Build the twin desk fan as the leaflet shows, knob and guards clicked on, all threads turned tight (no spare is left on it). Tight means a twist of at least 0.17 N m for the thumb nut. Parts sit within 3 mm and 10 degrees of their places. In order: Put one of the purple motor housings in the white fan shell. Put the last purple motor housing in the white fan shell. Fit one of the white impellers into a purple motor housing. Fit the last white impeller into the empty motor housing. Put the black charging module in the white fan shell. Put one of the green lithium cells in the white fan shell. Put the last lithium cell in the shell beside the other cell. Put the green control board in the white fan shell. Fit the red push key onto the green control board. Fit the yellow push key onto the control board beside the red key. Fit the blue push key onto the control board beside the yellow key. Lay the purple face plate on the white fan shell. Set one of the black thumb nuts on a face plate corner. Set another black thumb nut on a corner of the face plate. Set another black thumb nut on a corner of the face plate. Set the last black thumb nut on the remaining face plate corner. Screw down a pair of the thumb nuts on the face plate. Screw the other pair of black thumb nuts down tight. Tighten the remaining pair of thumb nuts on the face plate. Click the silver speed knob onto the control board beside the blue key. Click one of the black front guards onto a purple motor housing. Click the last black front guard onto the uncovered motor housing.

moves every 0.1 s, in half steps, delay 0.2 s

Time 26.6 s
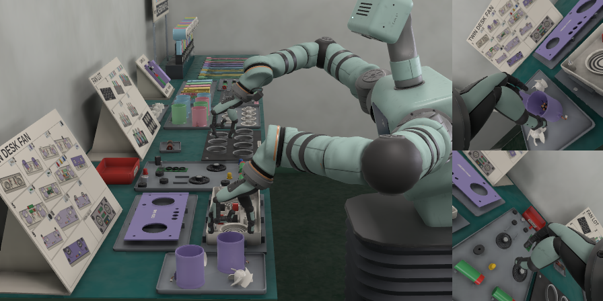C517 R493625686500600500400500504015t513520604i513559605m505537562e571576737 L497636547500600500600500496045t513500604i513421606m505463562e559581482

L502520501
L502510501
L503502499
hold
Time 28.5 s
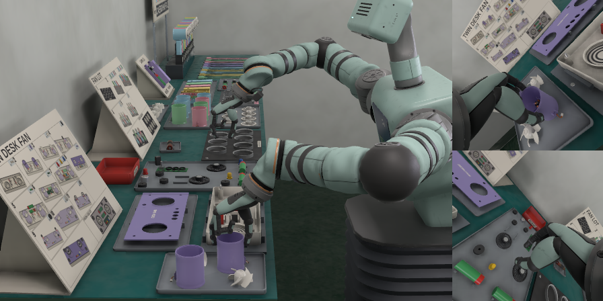C517 R493625686500600500400500504015t513520604i513559605m505537562e571576737 L497642547500600500600500496033t513492605i513428606m505463559e559584482

L502494501m500500497
L502482501
L502464501
L503440513m500499498
L503426529500504500500
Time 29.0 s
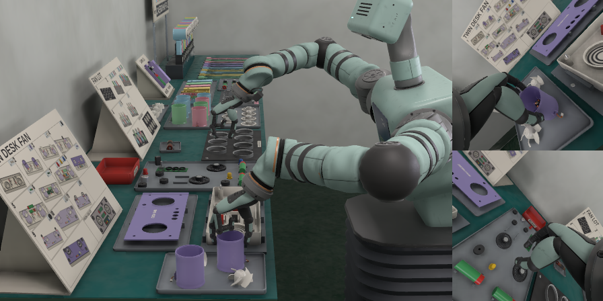C517 R493625686500600500400500504015t513520604i513559605m505537562e571576737 L497640547500600500600500496033t513492604i513428605m505463555e559583482

L505438561500510500500e456486525
L505458588500514500500
L503478607500516500500
L505492617500518500500
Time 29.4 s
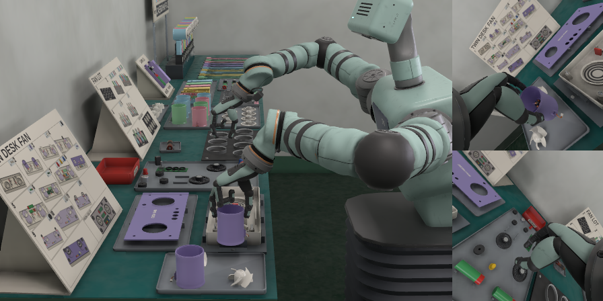C517 R493625686500600500400500504015t513520604i513559605m505537562e570576737 L497627556500600500600500491034t513492604i513428605m505462553e550580488

L509496619500518500500
L511496620502518501500
L509496619502518501500
L506496620502518501500
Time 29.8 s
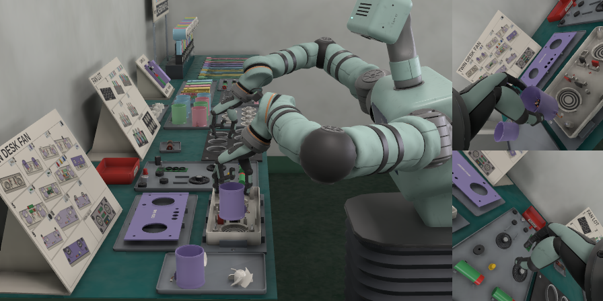C517 R493625686500600500400500504015t513520604i513559605m505537562e570576737 L498625579500600499598500479034t513492604i513428605m505462553e535582500

L506498620502518501500
L507502618502518501500
L507516609502518501500
L507530596502516501500
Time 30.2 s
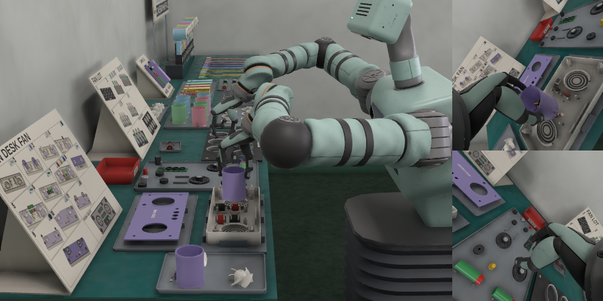C517 R493625686500600500400500504015t513520604i513559605m505537562e571576737 L499625605500600499594500466034t513492604i513429605m505462553e521583523

L504534567502510501500
L503530538504506500500
L502518514
L502510501
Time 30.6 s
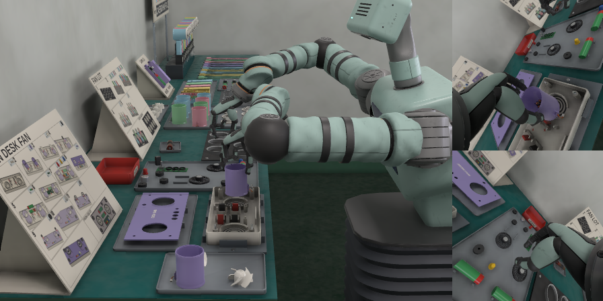C517 R493626686500600500400500504015t513520604i513559605m505537562e571576737 L501632627500600499590499456034t513492604i513429605m505462553e516589543

L501506498
L501504498
L502502496
L502500496
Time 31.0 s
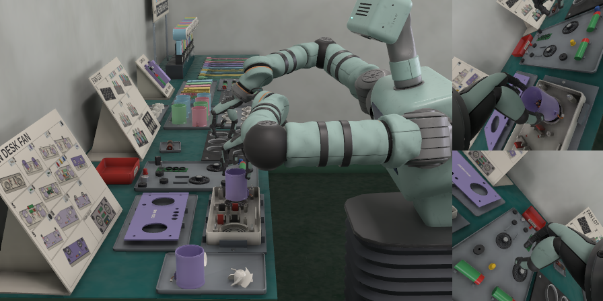C517 R493625686500600500400500504015t513520604i513559605m505537562e571576737 L501635629500600500589500455034t513492604i513429605m505462553e516591543

hold
hold
hold
L503498499
hold
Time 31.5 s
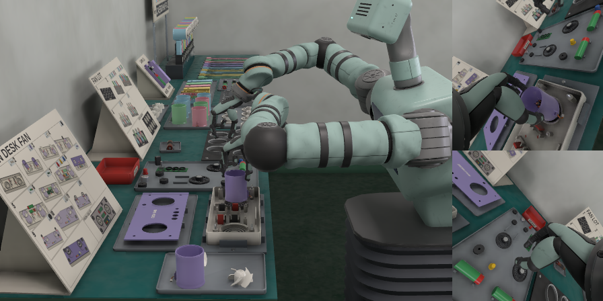C517 R493625686500600500400500504015t513520604i513559605m505537562e571576737 L501636629500600500589500455034t513492604i513429605m505462553e516592543

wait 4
L502496496
hold
hold
hold
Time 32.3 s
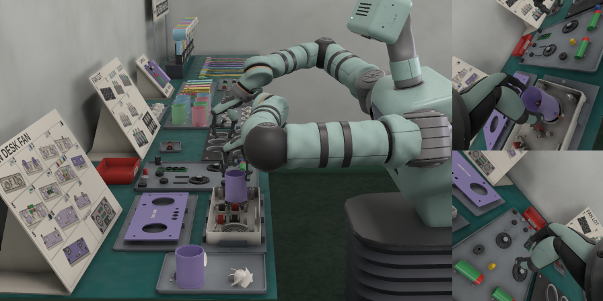C517 R493625686500600500400500504015t513520604i513559605m505537562e571576737 L501636628500600500589500455034t513492604i513429605m505462553e516592543

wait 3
L502498496499498502500
L503498495501496503500
L502502496502496501500
L502508496
L504512497
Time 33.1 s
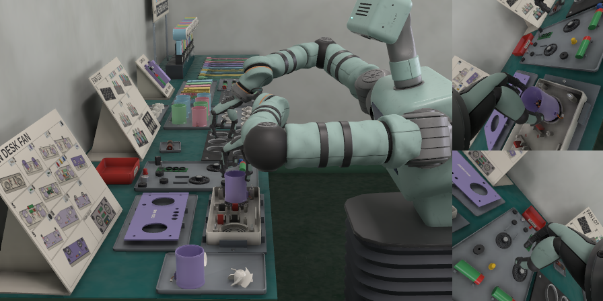C517 R493625686500600500400500504015t513520604i513559605m505537562e571576737 L501636628499600500590501456034t513492604i513429605m505462553e516591543

L503514499
L501510498
L501506498
hold
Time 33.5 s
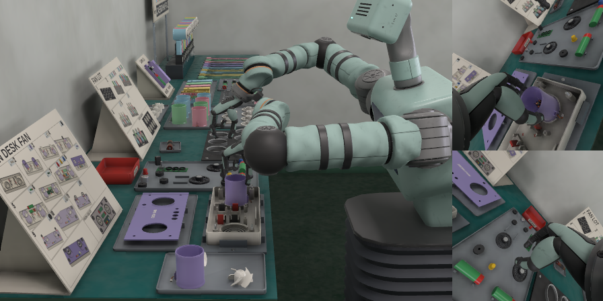C517 R493625686500600500400500504015t513520604i513559605m505537562e571576737 L501639628500600501590501457034t513492604i513428605m505462553e516594543

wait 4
Lt500494500i500505500
Lt499500500i500501500
Lt500501500i500499500
Lt500502500i500499500
Lt500502500i500498500
Lt500503500i500497500
Lt500504500i500496500
Li500498500m500501504
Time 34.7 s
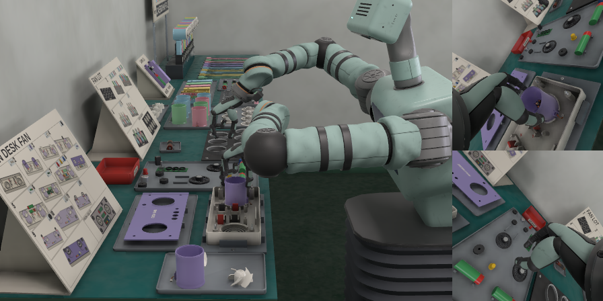C517 R493625686500600500400500504015t513520604i513559605m505537562e571576737 L500640628500600501590501457039t513495605i513425605m505462553e516594543

Lm500500505
Lm500500505
Lm500500505
Lm500501504
Lm500501503
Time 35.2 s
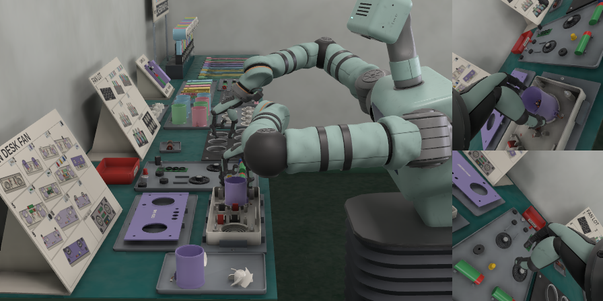C517 R493625686500600500400500504015t513520604i513559605m505537562e571576737 L500640628500600501590501457043t513498604i513423605m505463558e516594543

Lm500500502
hold
L504488497
L504472497
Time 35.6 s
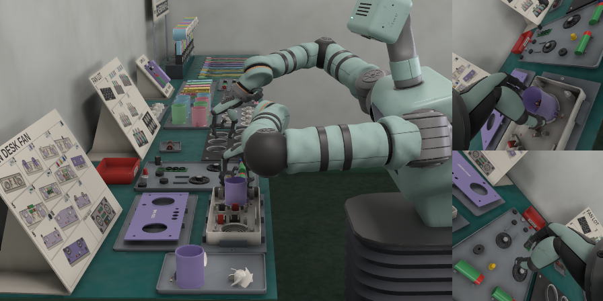C517 R493625686500600500400500504015t513520604i513559605m505537562e571576737 L500640628500600501590501457042t513498604i513423605m505463562e516594543

L500464496
L498466490500498500500
L496476469500490500500t500502500i500498500
L488488435500482500500
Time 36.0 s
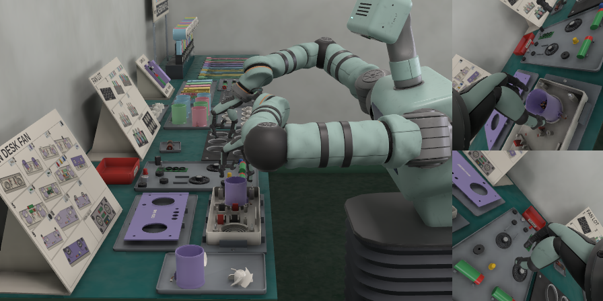C517 R493625686500600500400500504015t513520604i513559605m505537562e571576737 L500634627499600501591501458042t513498604i513423605m505463562e516590542

L480494407500476500500
L475496386500470500500
L473498376498466499500
L473498374498464499500
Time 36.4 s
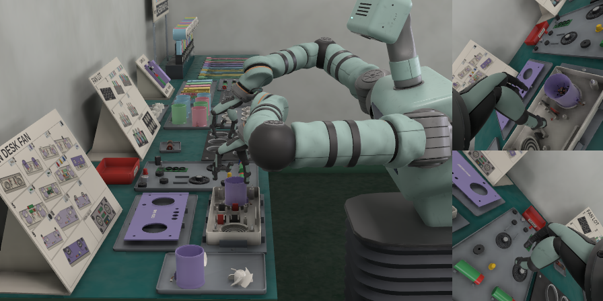C517 R493625686500600500400500504015t513520604i513559605m505537562e571576737 L496633609499600501597501474045t513500604i513421605m505463562e519587527

L473498374498464499500
L473498374498466499500
L473498374498466499500
L473498374498464499500
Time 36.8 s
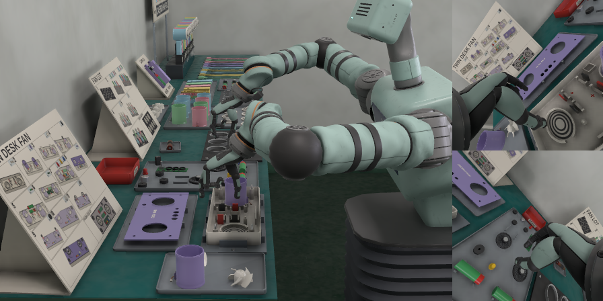C517 R493625686500600500400500504015t513520604i513559605m505537562e571576737 L489633582499600501600501500045t513500604i513421605m505463562e529585508

L473498374498464499500
L471496373500466500500
L472496378500466500500
L474498383497468501500
